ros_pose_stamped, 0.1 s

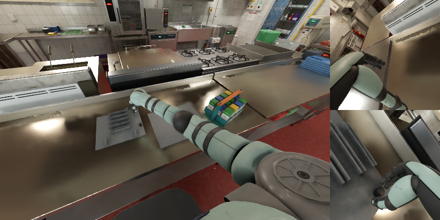R 675 -48 27, 0 0 -100, 97 24 0, 30, tips 13 18 105, 18 61 105, 4 60 105. L 420 504 335, 0 0 -100, -77 -64 0, 81, tips 13 10 103, 18 -89 104, 3 -90 105. Base. Head -22 41. Camera 109 -29 569, 65 -28 -71, -37 -93 3
right_pose: {position: {x: 0.6746, y: -0.0482, z: 0.0272}, orientation: {x: 0.615, y: 0.788, z: -0.001, w: 0.001}}
right_gripper: {position: 0.0300}
right_thumb: {thumb_x: 0.0127, thumb_y: 0.0180, thumb_z: 0.1048}
right_index: {index_x: 0.0175, index_y: 0.0607, index_z: 0.1049}
right_middle: {middle_x: 0.0035, middle_y: 0.0605, middle_z: 0.1052}
left_pose: {position: {x: 0.4197, y: 0.5042, z: 0.3349}, orientation: {x: -0.906, y: 0.424, z: 0.000, w: 0.001}}
left_gripper: {position: 0.0806}
left_thumb: {thumb_x: 0.0127, thumb_y: 0.0103, thumb_z: 0.1033}
left_index: {index_x: 0.0178, index_y: -0.0890, index_z: 0.1043}
left_middle: {middle_x: 0.0034, middle_y: -0.0895, middle_z: 0.1052}
base: {forward: 0.0000, left: 0.0000, turn_left: 0.000}
head: {pan: -0.384, tilt: 0.716}

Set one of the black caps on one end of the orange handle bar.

right_pose: {position: {x: 0.6747, y: -0.0485, z: 0.0216}, orientation: {x: 0.616, y: 0.788, z: -0.001, w: 0.001}}
right_gripper: {position: 0.0303}
right_thumb: {thumb_x: 0.0129, thumb_y: 0.0180, thumb_z: 0.1048}
right_index: {index_x: 0.0175, index_y: 0.0607, index_z: 0.1050}
right_middle: {middle_x: 0.0036, middle_y: 0.0604, middle_z: 0.1052}
left_pose: {position: {x: 0.4197, y: 0.5044, z: 0.3348}, orientation: {x: -0.906, y: 0.424, z: 0.000, w: 0.001}}
head: {pan: -0.381, tilt: 0.716}
